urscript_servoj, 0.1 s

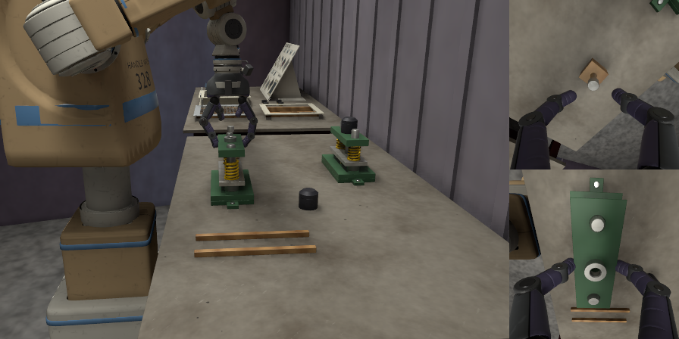R joints 117 -14 -97 99 -77 24 -155, 272 2 115, 1 -7 -100, 100 -3 1, 47, tips 0 -30 145, 0 33 146. L joints 133 43 -120 136 -69 20 -141, 291 280 125, 0 0 -100, -77 -64 0, 46, tips 0 31 146, 0 -31 146. Torso joints 482. Base. Camera 214 -995 360, 11 95 -30, 99 -11 0
servoj([2.0471, -0.2508, -1.6962, 1.7227, -1.3374, 0.4139, -2.6997]) # right
rq_move(160) # right
set_thumb([0.000, -0.030, 0.145]) # right
set_index([0.000, 0.033, 0.146]) # right
servoj([2.3198, 0.7526, -2.0957, 2.3779, -1.2044, 0.3471, -2.4629]) # left
rq_move(162) # left
set_thumb([0.000, 0.031, 0.146]) # left
set_index([0.000, -0.031, 0.146]) # left
set_torso([0.482])
set_base([0.000, 0.000, 0.0000])

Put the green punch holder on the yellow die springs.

servoj([2.0392, -0.2506, -1.7017, 1.7278, -1.3342, 0.4034, -2.6966]) # right
rq_move(191) # right
set_thumb([0.000, 0.003, 0.131]) # right
set_index([0.000, -0.016, 0.122]) # right
set_thumb([0.000, 0.032, 0.146]) # left
set_index([0.000, -0.032, 0.146]) # left
set_base([0.000, 0.000, -0.0003])
